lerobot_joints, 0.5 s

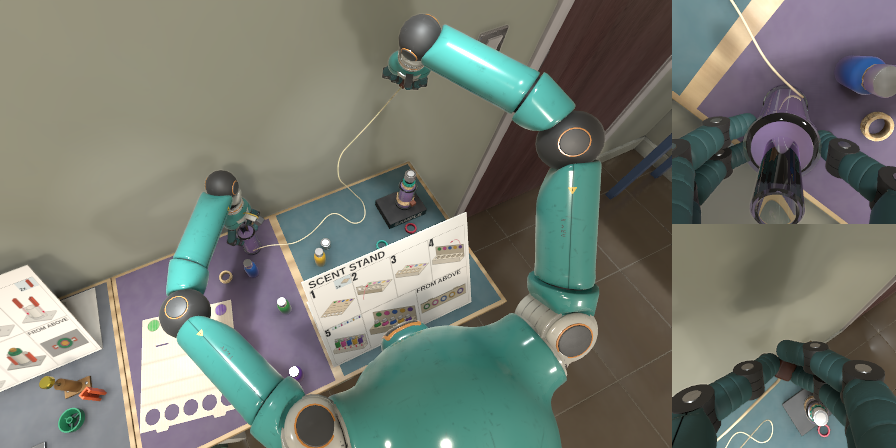R joints 153 51 -119 62 108 -80 154, 660 -232 422, 49 -25 -83, -50 -86 -4, 2, tips 0 -12 145, 12 3 144, -12 11 147. L joints 97 55 -69 67 -90 91 165, 615 251 93, -1 1 -100, -67 74 1, 40, tips 0 30 145, 12 -28 146, -12 -28 147. Torso joints 436. Base. Camera 51 173 1022, 46 -16 -87, -38 -92 -3
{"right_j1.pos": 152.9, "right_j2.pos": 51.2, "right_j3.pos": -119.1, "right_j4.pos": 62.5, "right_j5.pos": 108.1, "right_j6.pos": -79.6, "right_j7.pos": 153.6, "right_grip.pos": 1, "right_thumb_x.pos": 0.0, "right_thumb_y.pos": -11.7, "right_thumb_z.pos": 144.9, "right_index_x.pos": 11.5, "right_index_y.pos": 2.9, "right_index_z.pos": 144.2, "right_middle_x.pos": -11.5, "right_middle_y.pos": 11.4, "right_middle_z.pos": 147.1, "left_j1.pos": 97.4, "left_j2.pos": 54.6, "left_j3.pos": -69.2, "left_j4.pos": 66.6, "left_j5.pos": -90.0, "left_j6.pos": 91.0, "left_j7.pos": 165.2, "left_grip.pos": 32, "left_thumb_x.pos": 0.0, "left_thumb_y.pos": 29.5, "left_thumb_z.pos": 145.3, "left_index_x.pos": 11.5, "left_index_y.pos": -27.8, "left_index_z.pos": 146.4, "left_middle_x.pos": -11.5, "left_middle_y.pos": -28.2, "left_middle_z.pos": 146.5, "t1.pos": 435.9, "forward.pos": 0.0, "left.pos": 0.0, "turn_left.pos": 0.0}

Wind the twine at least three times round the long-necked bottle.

{"right_j1.pos": 154.1, "right_j2.pos": 52.8, "right_j3.pos": -118.9, "right_j4.pos": 61.0, "right_j5.pos": 106.4, "right_j6.pos": -79.9, "right_j7.pos": 152.5, "right_grip.pos": 0, "right_thumb_x.pos": 0.0, "right_thumb_y.pos": -3.0, "right_thumb_z.pos": 141.5, "right_index_x.pos": 11.5, "right_index_y.pos": 3.0, "right_index_z.pos": 144.4, "right_middle_x.pos": -11.5, "right_middle_y.pos": -3.4, "right_middle_z.pos": 140.3, "left_j1.pos": 97.4, "left_j2.pos": 54.6, "left_j3.pos": -69.2, "left_j4.pos": 66.7, "left_j5.pos": -90.0, "left_j6.pos": 91.1, "left_j7.pos": 165.3, "left_grip.pos": 20, "left_thumb_x.pos": 0.0, "left_thumb_y.pos": 14.8, "left_thumb_z.pos": 141.8, "left_index_x.pos": 11.5, "left_index_y.pos": -15.5, "left_index_z.pos": 143.3, "left_middle_x.pos": -11.5, "left_middle_y.pos": -13.8, "left_middle_z.pos": 142.7, "t1.pos": 436.0, "forward.pos": -0.1, "left.pos": 0.2, "turn_left.pos": 0.0}
